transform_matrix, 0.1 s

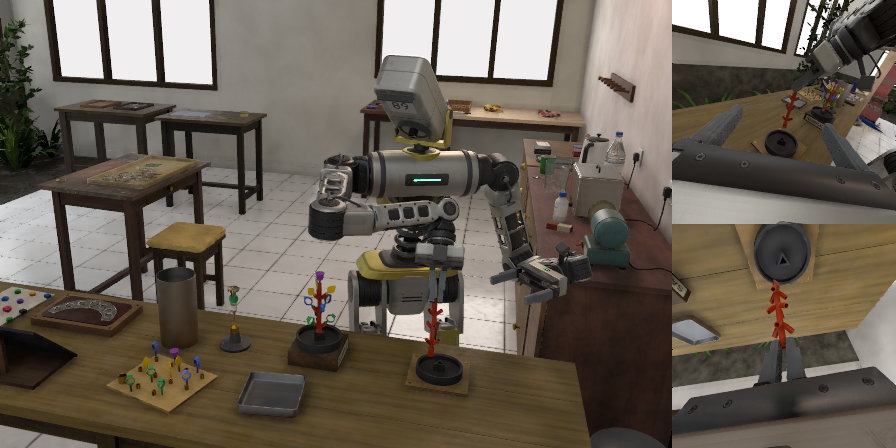R 403 -48 1015, 54 -18 -82, 30 95 -2, 8. L 380 145 1016, 29 -95 -9, -96 -30 0, 110. Base. Camera 1675 -481 1649, -93 14 -33, 14 99 2
right matrix: -0.784 0.300 0.544 0.403 0.238 0.954 -0.184 -0.048 -0.574 -0.015 -0.819 1.015; gripper: 0.008
left matrix: 0.028 -0.955 0.295 0.380 -0.086 -0.296 -0.951 0.145 0.996 0.002 -0.090 1.016; gripper: 0.110
base: 0.000 0.000 0.000

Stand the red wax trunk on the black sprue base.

right matrix: -0.785 0.299 0.543 0.398 0.239 0.954 -0.180 -0.026 -0.572 -0.012 -0.820 1.003; gripper: 0.005
left matrix: 0.028 -0.955 0.295 0.380 -0.086 -0.296 -0.951 0.145 0.996 0.001 -0.090 1.016
